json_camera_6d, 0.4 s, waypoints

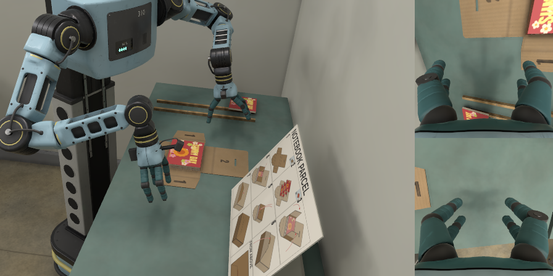R -129 133 1059, 18 91 38, -3 39 -92, 71, tips 19 -44 131, 19 43 131, -19 43 131, -19 -43 131. L 78 -76 1440, 14 90 41, -98 8 16, 112, tips 19 72 127, 19 -72 128, -19 -72 127, -19 72 128. Base. Camera 801, 9 -84 -54
{"right": {"position": [-0.129, 0.133, 1.059], "rotation": [0.983, -0.153, -0.099, -0.031, 0.392, -0.920], "gripper": 0.071, "thumb": [0.019, -0.044, 0.131], "index": [0.019, 0.043, 0.131], "middle": [-0.019, 0.043, 0.131], "ring": [-0.019, -0.043, 0.131]}, "left": {"position": [0.078, -0.076, 1.440], "rotation": [-0.114, 0.424, -0.898, -0.984, 0.079, 0.162], "gripper": 0.112, "thumb": [0.019, 0.072, 0.127], "index": [0.019, -0.072, 0.128], "middle": [-0.019, -0.072, 0.127], "ring": [-0.019, 0.072, 0.128]}, "base": [0.000, 0.000, 0.000]}

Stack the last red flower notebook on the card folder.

{"right": {"position": [-0.128, 0.133, 1.059], "rotation": [0.983, -0.152, -0.099, -0.032, 0.392, -0.920], "gripper": 0.071, "thumb": [0.019, -0.044, 0.131], "index": [0.019, 0.043, 0.131], "middle": [-0.019, 0.043, 0.131], "ring": [-0.019, -0.043, 0.131]}, "left": {"position": [0.130, -0.151, 1.572], "rotation": [-0.133, 0.549, -0.826, -0.973, 0.085, 0.213], "gripper": 0.112, "thumb": [0.019, 0.071, 0.128], "index": [0.019, -0.072, 0.128], "middle": [-0.019, -0.072, 0.128], "ring": [-0.019, 0.071, 0.128]}, "base": [0.000, 0.000, 0.000]}
